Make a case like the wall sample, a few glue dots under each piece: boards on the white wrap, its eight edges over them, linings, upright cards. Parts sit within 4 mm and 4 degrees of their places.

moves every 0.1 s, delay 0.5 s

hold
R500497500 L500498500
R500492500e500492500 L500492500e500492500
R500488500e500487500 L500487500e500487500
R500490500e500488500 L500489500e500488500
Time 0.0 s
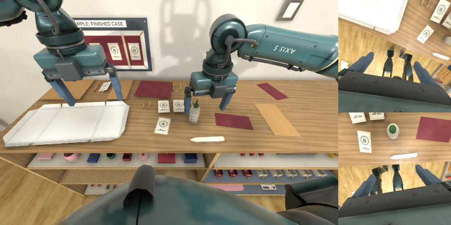C546 R528574322500600500598500518110e601529306 L452556312500600499599501517110e389513274 E491546

R500496500
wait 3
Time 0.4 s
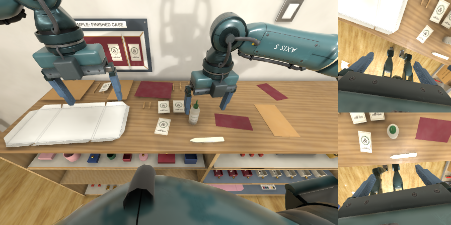C546 R528574322500600500598500518110e601529306 L452556312500600499599500517110e389513274 E491546

hold
L501500500
L504500499500499498500
L508501498499497495500
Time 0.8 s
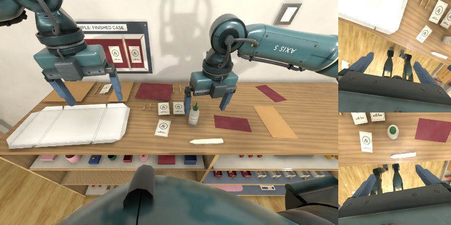C546 R528574322500600500598500518110e601529306 L452556312500600499599501517110e389513274 E491546

L513502497498496491500
L519502496497494488500
L524500495496492485500
L528498493495490482500
L532495492493488479500
L534491492490486476500
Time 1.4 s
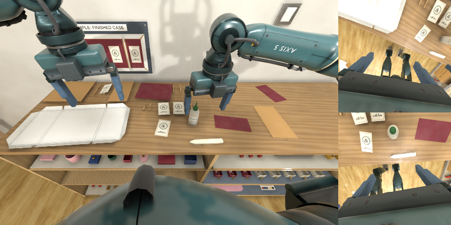C546 R528574322500600500598500518110e601529306 L454556312503600499598497519110e389513274 E491546

L536485492488484474500
L536478493485481472500
L534470495481480471500
L531463498477479469500e492523496
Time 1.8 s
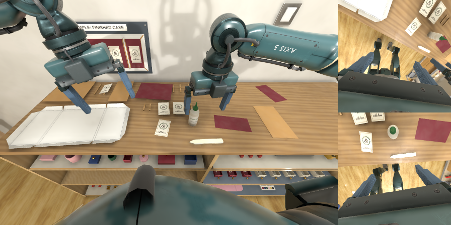C546 R528574322500600500598500518110e601529306 L465556309529596494591475533110e386519274 E491546

L525457502473478467500e491527494
L517452506470477466500e492525492
L508448513466477465500e490525489
L498447519462479465500e493524490
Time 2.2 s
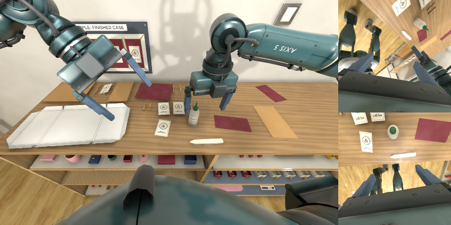C546 R528574322500600500598500518110e601529306 L479550306561579490568455558110e384524273 E491546

L486448527459480463500e492524487
L474452533457481462500e492524485
L462460538456482461500e492522483
L452470542455483460500e492521482
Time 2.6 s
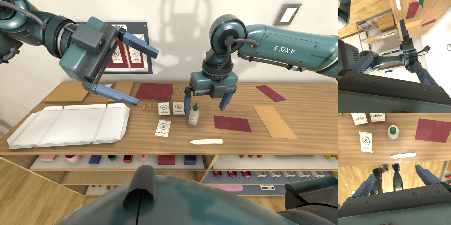C546 R528574322500600500598500518110e601529306 L490532307593537493522463590110e380535270 E491546

L445482544454485459500
L438494544455486458500
L434506541457486458500
L432519537459485458500e495515480
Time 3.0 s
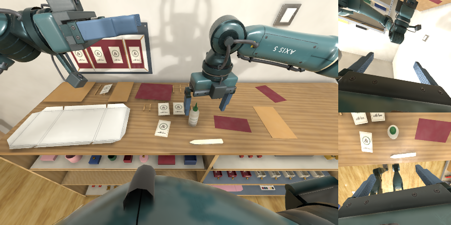C546 R528575322500600500598500518110e601529306 L485510318598487517486522596110e377545265 E491546

L433528532462484459500
L434535526465483461500
L438541519467482464500e498509488
L443545511469482467500e499509490
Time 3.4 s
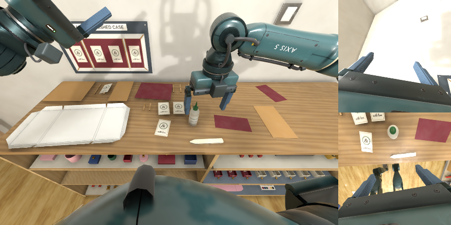C546 R528574322500600500598500518110e601529306 L458501339566460564507588548110e373554254 E491546

L450548503470483469500e499509490
L456550496471483471500e499506491
L463551489473483474500e499506491
L470549483474484477500e500505493
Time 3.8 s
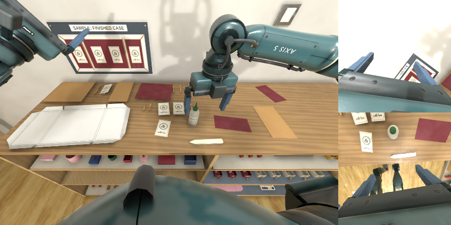C546 R528574322500600500598500518110e601529306 L433512350531474592550587508110e371557248 E491546

L476546478475485480500e500504494
L481542476477487482500e500503494
L485538474478488484500e500503495
L489532473480489487500e500502496
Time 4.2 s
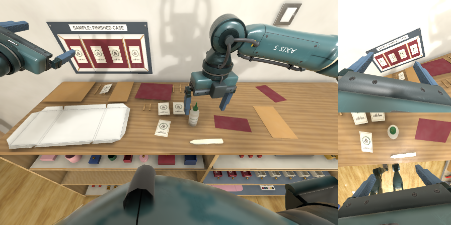C546 R528574322500600500598500518110e601529306 L411533352502512599584553492110e371561244 E491546

L492527473482490489500e500502496
L494522475484491490500e500502497
L495518478487493492500e500501497
L497515481489495494500e500501497
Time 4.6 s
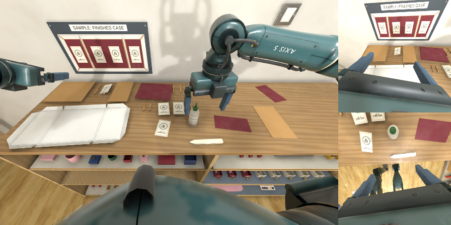C546 R528574322500600500598500518110e601529306 L400553343490549587597522499110e371563240 E491546

L498510485491496496500e500501498
L499507489494497497500
L499504494496498498500
hold
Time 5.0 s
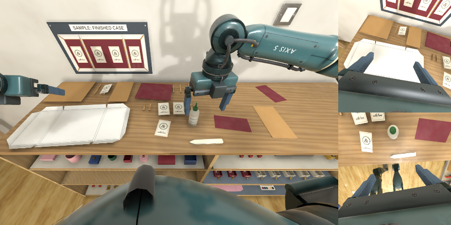C546 R528574322500600500598500518110e601529306 L396565332489572569599505510110e371563238 E491546

L500500500
hold
hold
L500500500
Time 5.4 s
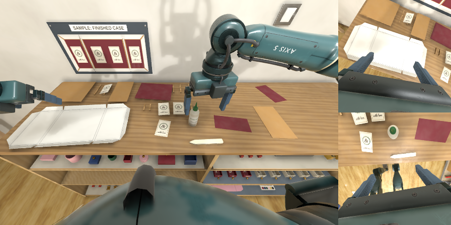C546 R528574322500600500598500518110e601529306 L395570325490581558599500516110e370564236 E491546

R499500499
R498501498499502502500
R495502496497505504500
R492502493495508506500
R489502490493511509500
R486502488491514511500e507505495
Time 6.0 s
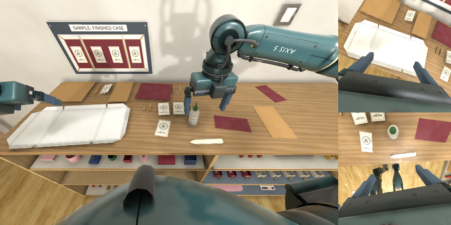C546 R528574322500600500598500517110e601529306 L395570324491582556599500517110e370564236 E491546

R483501486488517513500e507503494
R480498485485520514500
R477495485482523515500
R475491486479526516500e510508492
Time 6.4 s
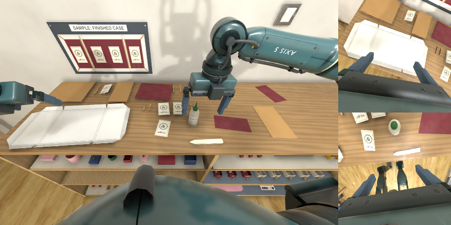C546 R525575320493600494599508508110e602530306 L395570324491582556599500517110e370564236 E491546

R474486488475530517500e511508490
R474480491471532517500e513507488
R475475497467534517500
R476469505463537517500
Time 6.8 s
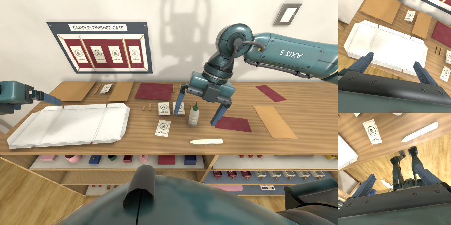C546 R516574313467592479592527472110e606534303 L395570324491582556599500517110e370564236 E491546

R480465513459538517500
R485462522456537518500
R491461532453537520500
R498461542452536521500
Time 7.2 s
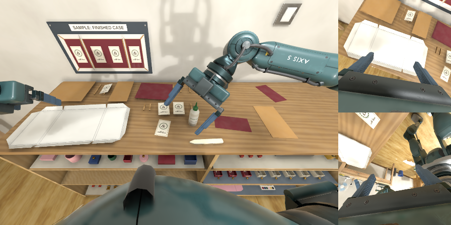C546 R506567309437571469565526429110e610536299 L395570324491582556599500517110e370564236 E491546

R506462549453534523500
R514464555453533525500
R521468557455531527500
R528472557459530528500
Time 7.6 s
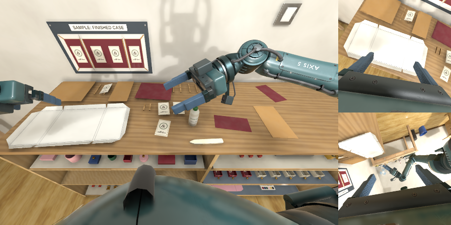C546 R498552316408533481513478403110e615540293 L395570324491582556599500517110e370564237 E491546

R533477555462528528500
R537483552464527528500
R540490547466526528500
R543498541468525527500
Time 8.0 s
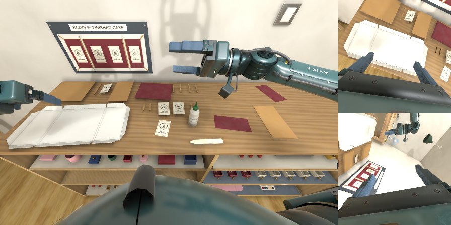C546 R503535341404495526491414451110e620543287 L395570324491582556599500517110e370564237 E491546

R544507533469524525500e499510499
R544515526469523524500e498512499
R542523519469522523500e498514499
R539529511469520521500e496514500
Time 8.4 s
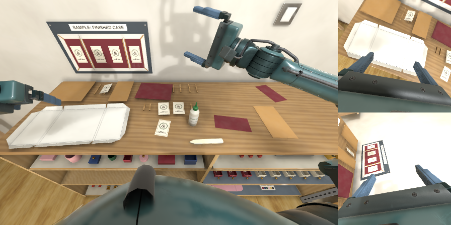C546 R517528362425486564516401498110e620547286 L395570324491582556599500517110e370564237 E491546

R536532503470519519500e498514498
R533535496471518517500e498512498
R529535490472517515500e500510497
R526534486474515513500e499510497
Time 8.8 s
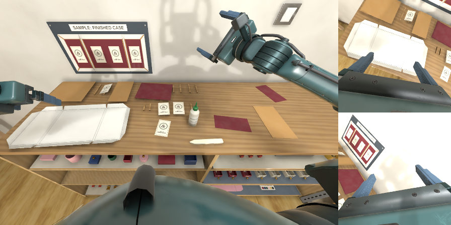C546 R536533375456501590555422528110e620552285 L395570324491582556599500517110e370564236 E491546

R523532482476514511500e498510497
R519529479477512509500e499508497
R516525478479511508500e499508497
R514522479482509507500e498509497
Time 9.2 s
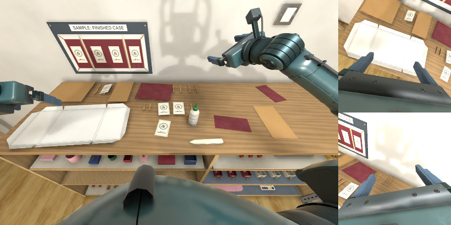C546 R553549375479537590584460536110e619558284 L395570324491582556599500517110e370564236 E491546

R511519480484508505500e500506497
R510516481486507504500e499505498
R508512483488505503500e499504498
R506509486491504502500e499503499
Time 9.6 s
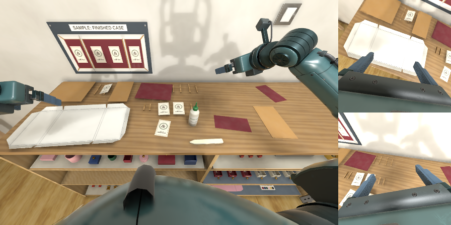C546 R562561366487564576595486528110e619562282 L395570324491582556599500517110e370564236 E491546

R504506490493503501500e500502500
R502504494496502501500e499502500
R501501498498501501500
hold
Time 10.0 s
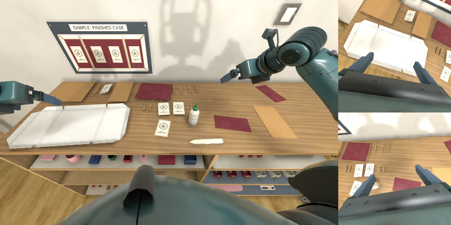C546 R566568358490577563598496521110e619564281 L395570324491582556599500517110e370564236 E491546

hold
R500500500
E508502
E525506
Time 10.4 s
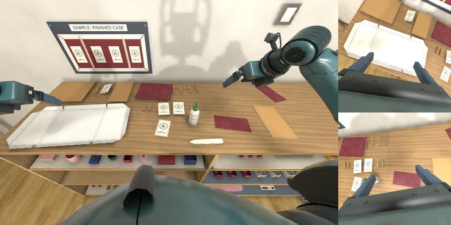C546 R567570354490582557599500517110e619566280 L395570324491582556599500517110e370564236 E491546

E539509
E538509
hold
hold
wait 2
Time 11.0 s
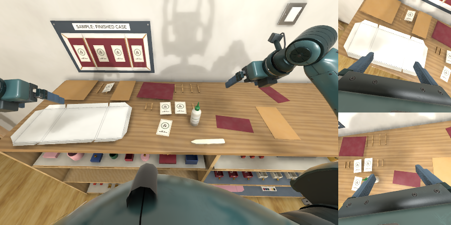C546 R572570352492582557599500513110e620565276 L398570328492582557599500513110e371564241 E492546

hold
hold
hold
hold
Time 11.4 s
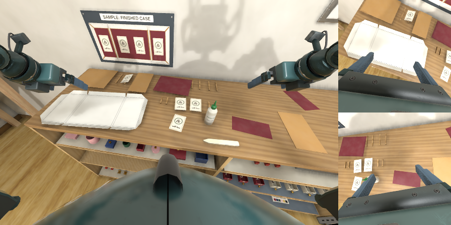C548 R587569342499582557600500501110e625565261 L412569341500582557600500501110e373563258 E500548

B500503499
B501506499
B502509498
B502511498
B502514497
B503517496
B504520496
B504523496
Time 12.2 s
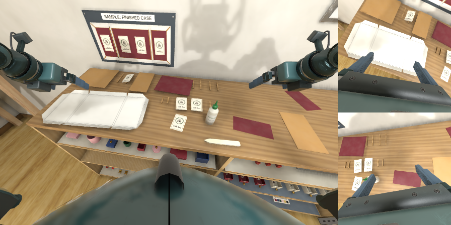C548 R587569342500582557600500500110e625565260 L412569341500582557600500500110e373563258 E500548

B504525495
B504527494
B505529494
B505531494
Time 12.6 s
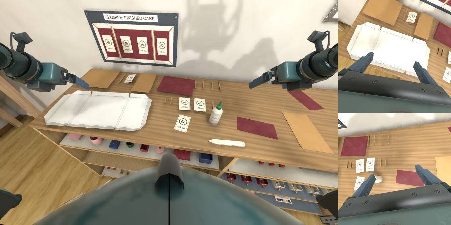C548 R587569342500582557600500500110e624565260 L412569341500582557600500500110e372563259 E500548

B506533493
B506535492
B506536492
B506536493
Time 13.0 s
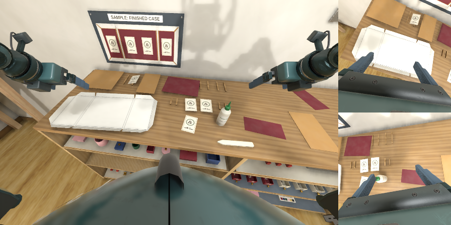C548 R587569342500582557600500500110e626565260 L412569341500582557600500500110e373563258 E500548

B507538493
B507539492
B507539491
B507539492
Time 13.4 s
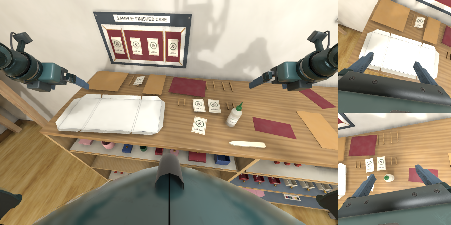C548 R587569342500582557600500500110e624565260 L412569341500582557600500500110e372563259 E500548

B507539492
B507540492
B506539492
B506538492
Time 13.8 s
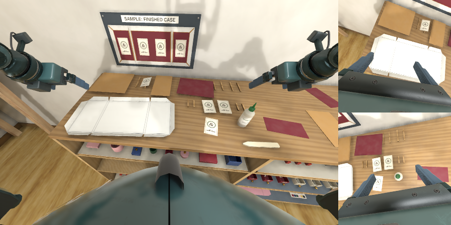C548 R587569342500582557600500500110e624565260 L412569341500582557600500500110e371563259 E500548

B506537492
B507537492
B506535493
B506533493
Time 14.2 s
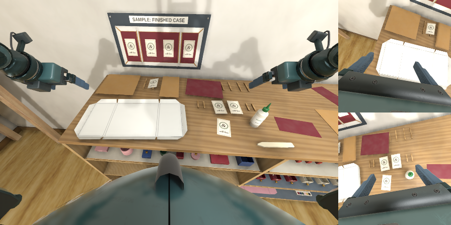C548 R587569342500582557600500500110e626565260 L412569341500582557600500500110e373563258 E500548

B505532493
B505531494
B505529494
B505526494
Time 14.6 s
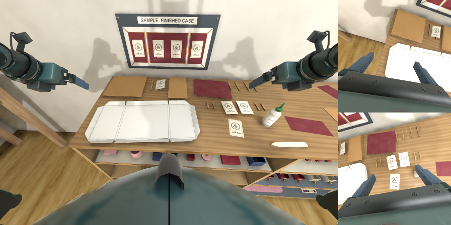C548 R587569342500582557600500500110e625565260 L412569341500582557600500500110e373563258 E500548

B504523495
B503521496
B503519496
B503516497
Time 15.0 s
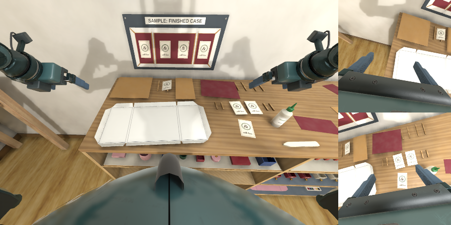C548 R587569342500582557600500500110e626565260 L412569341500582557600500500110e373563258 E500548

B503514497
B502511498
B501508498
B500504499
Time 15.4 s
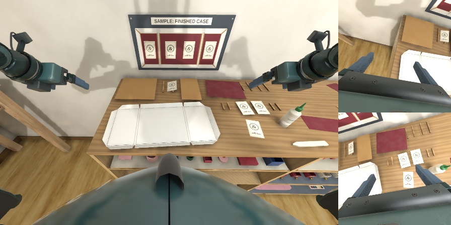C548 R587569342500582557600500500110e626565260 L412569341500582557600500500110e373563258 E500548

hold
hold
R503502500501497497500
R506505500502493492500
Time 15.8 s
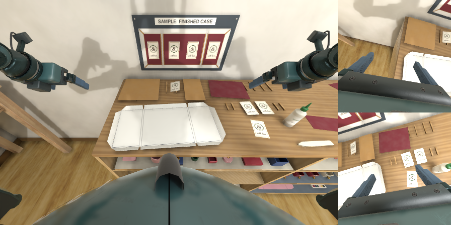C548 R587569342500582557600500500110e626565260 L412569341500582557600500500110e373563258 E500548

R511509500504487486500
R515513500506482480500
R518515500507479477500
R519515500508478476500
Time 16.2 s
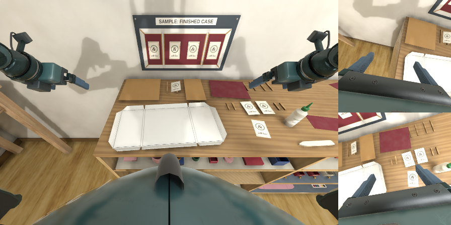C548 R587569342500582557600500500110e625565260 L412569341500582557600500500110e373563258 E500548

R518514500507478475500e510477468
R516513500505479474500e503498477
R518514499504482473500e498513481
R520515498504483472500e497517478
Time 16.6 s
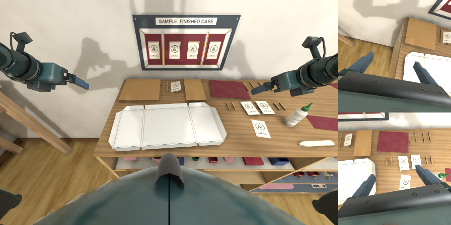C548 R592573342504578562596480518110e629561252 L412569341500582557600500500110e373563258 E500548

R521515496504482471500e495517477
R521514496504483470500
R521514496503484469500
R521513495501486468500
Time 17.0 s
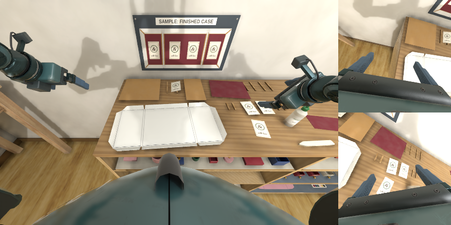C548 R600579342509569572572445543110e633554239 L412569341500582557600500500110e373563258 E500548

R522513494500487467500
R521512494500488468500
R521513493499489467500
R521511492499489467500
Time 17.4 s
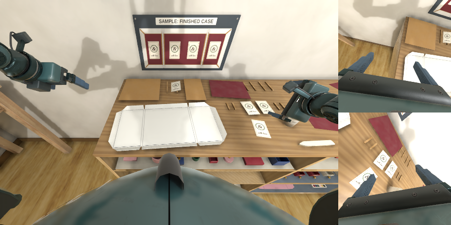C548 R608585340517558579529420553110e631561230 L412569341500582557600500500110e373563258 E500548

R521511492498490467500
R521511491497493467500
R522511490496494466500e497500490
R521510490495495466500e497500491
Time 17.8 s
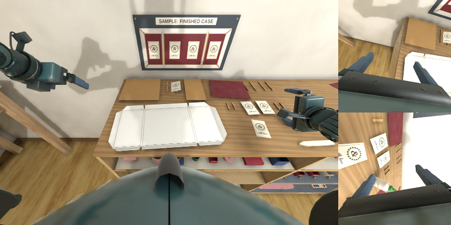C548 R619591338526546585471420552110e629563220 L412569341500582557600500500110e373563258 E500548

R520510490495496467500e496503492
R519509490496496469500e495506491
R515507492497496476500
R510505495498498484500
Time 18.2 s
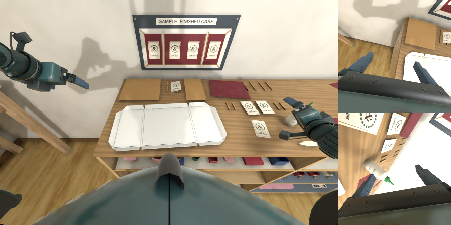C548 R627595334533536587433443548110e628563215 L412569341500582557600500500110e373563258 E500548

R504502498499499492500
R501500500
hold
hold
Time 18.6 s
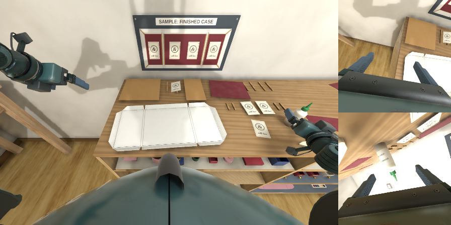C548 R636600330541524588412486545110e626565211 L412569341500582557600500500110e373563258 E500548

hold
R502502504500500500465
R504506508
R507512515
